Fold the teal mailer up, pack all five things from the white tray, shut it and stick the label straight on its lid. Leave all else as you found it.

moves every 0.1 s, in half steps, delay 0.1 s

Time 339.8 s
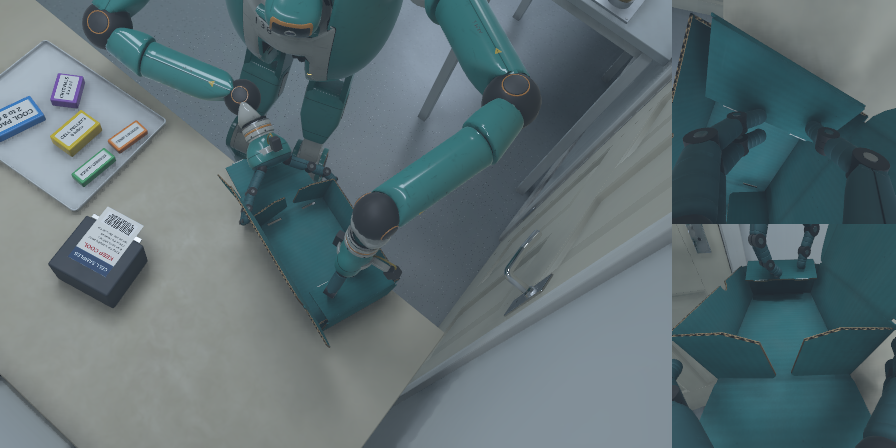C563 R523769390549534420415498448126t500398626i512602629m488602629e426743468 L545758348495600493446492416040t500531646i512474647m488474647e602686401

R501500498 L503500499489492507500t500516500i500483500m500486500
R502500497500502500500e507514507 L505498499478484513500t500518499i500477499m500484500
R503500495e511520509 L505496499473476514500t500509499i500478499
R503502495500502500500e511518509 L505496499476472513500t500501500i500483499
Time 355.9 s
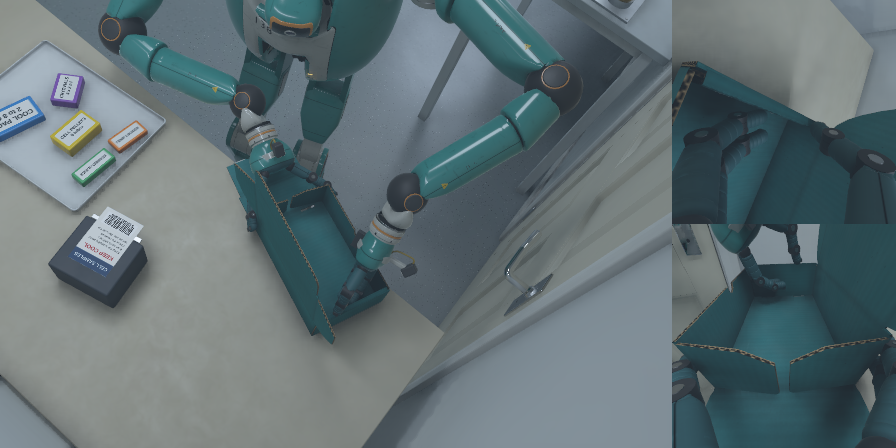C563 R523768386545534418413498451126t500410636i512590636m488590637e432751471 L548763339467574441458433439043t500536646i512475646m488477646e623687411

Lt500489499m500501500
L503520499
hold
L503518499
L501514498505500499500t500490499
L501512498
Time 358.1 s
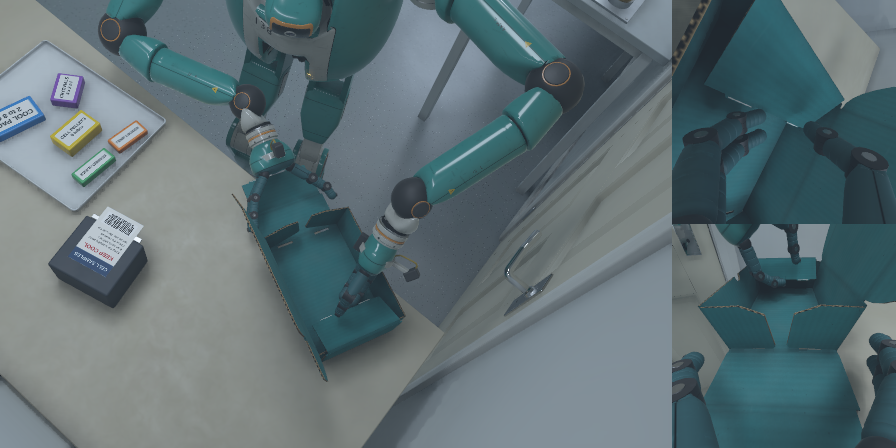C563 R523768386545534418413498451126t500411637i512588637m488590637e432751471 L548762338466577446459436435040t500529646i512472647m488472647e622685411

hold
hold
L500504500
hold
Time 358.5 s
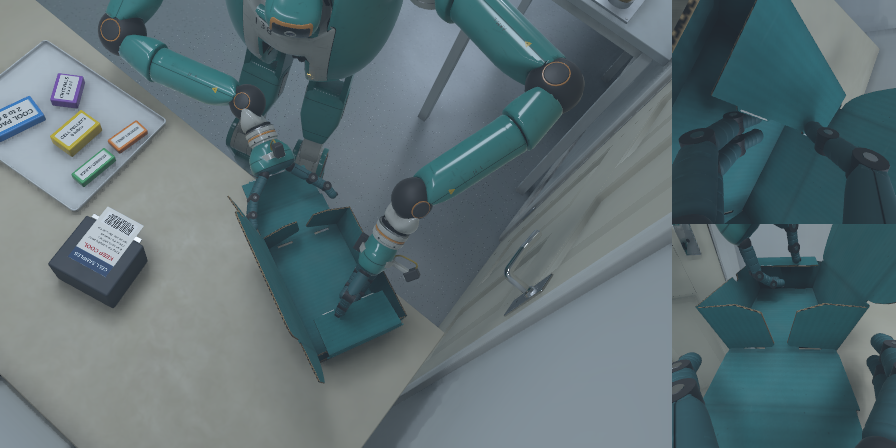C563 R523768386545534418413498451126t500409636i512589637m488590637e432751471 L548761338466577446459436436043t500530646i512471647m488471646e622685411

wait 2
Rt500501500i500499500m500499500
Rt500504503i500496503m500495503
Rt500510507i500491507m500490507
Rt500513509i500487509m500487509
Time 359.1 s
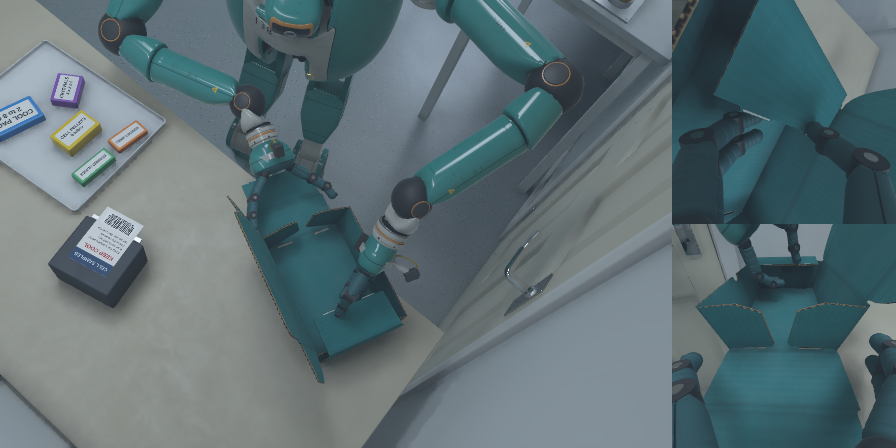C563 R523768386545534418413498451126t500413638i512586639m488586639e432751471 L548762338466577446459436436043t500531646i512471647m488471646e622685411

Rt500512507i500488508m500488508
hold
hold
Rm500498500
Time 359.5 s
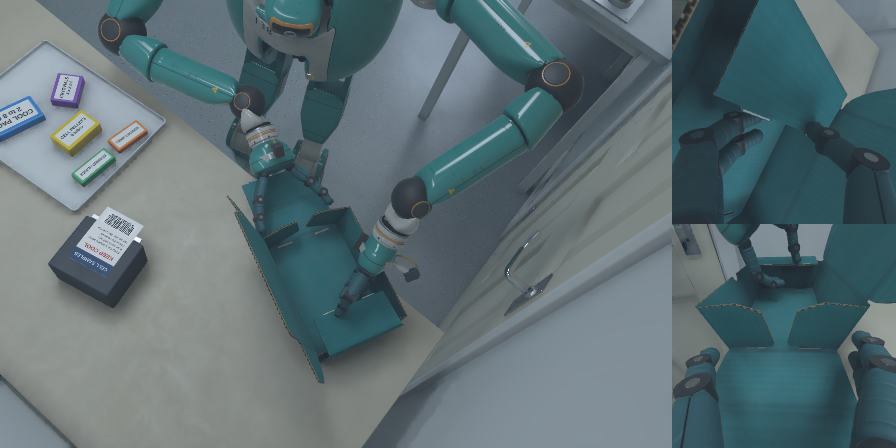C563 R523768386545534418413498451126t500425646i512575647m488575647e432751471 L548762338466577446459436436043t500531646i512471647m488471646e622685411

Ri500499500m500499500
R501492498t500508500i500491500m500491500 Lt500499499
R504478498495502501500t500512500i500488500m500488500
R504470498492502502500t500511500i500489500 L500502500
R505468499492502502500t500509499i500490499m500490499
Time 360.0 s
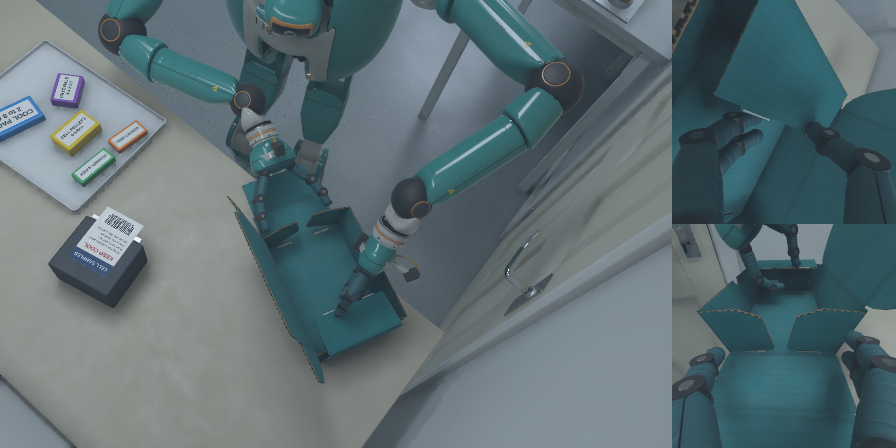C563 R524765386545532416412497452113t500434646i512565647m488564647e432751470 L548762338466577446459436436043t500531645i512471647m488471646e622685411

R505466496492502502500t500507499i500497499m500497499
R505466496492504502500t500506500i500497500m500496500 Lt500498500
R506466494492504502500t500498501i500498500e506492490
R508470491492502502500t500505502i500490501m500490501
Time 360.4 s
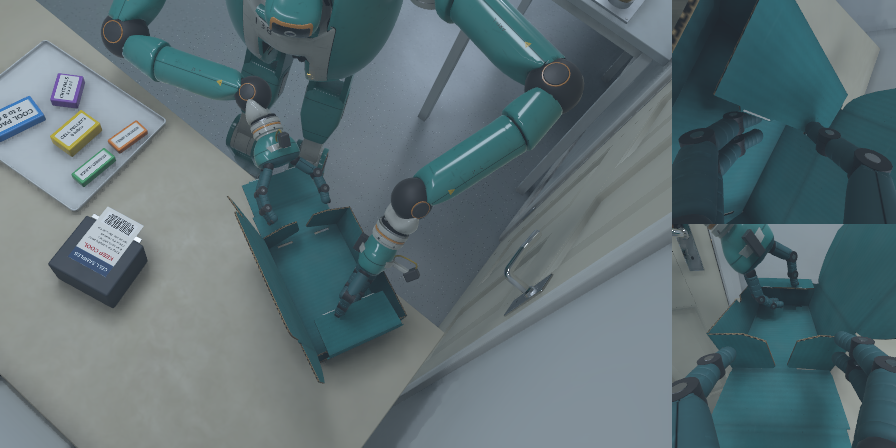C563 R525758385542528414411492454099t500442646i512559647m488558647e434750469 L548762338466577446459436436043t500531645i512471647m488471646e622685411

R509478485493500500500t500501500i500497500m500498500
R512490477t500509500i500494500m500493500 Lt500498501
R514496473t500500499i500503500m500503500
R515500472
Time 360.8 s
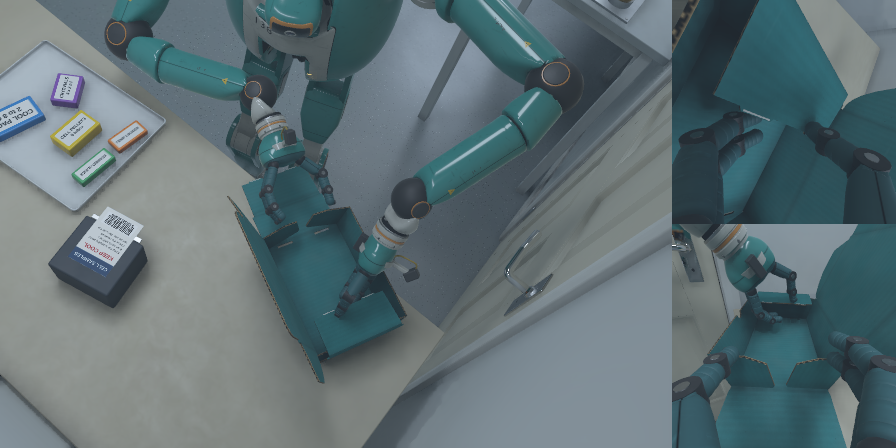C563 R527754381542524413411490455089t500446646i512552647m488552647e437749465 L548762338466577446459436435042t500530646i512471647m488471646e622685411

R511502478500502500500
Rm500502499 Lt500499500
hold
Ri500500499 Lt500499499
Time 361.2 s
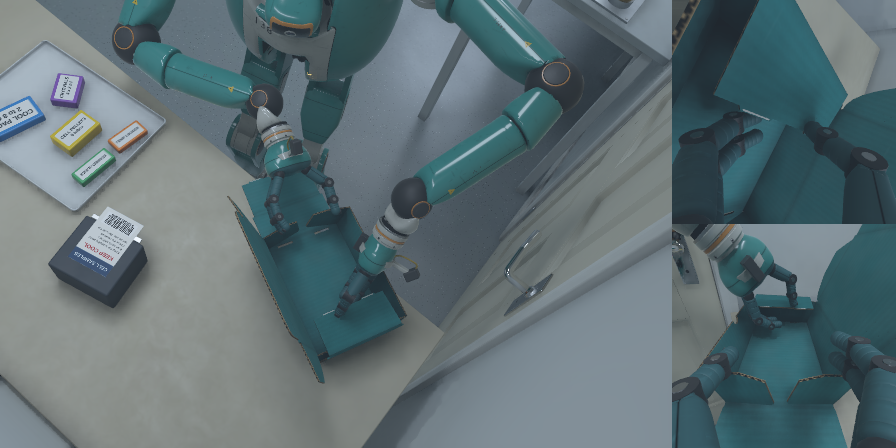C563 R529754377541524412411490456095t500444646i512555647m488555647e440748464 L548762338466577446459436436042t500530646i512471647m488471646e622685411

hold
R500502500
R499508502
R500510504 Lt500499500
R500510504
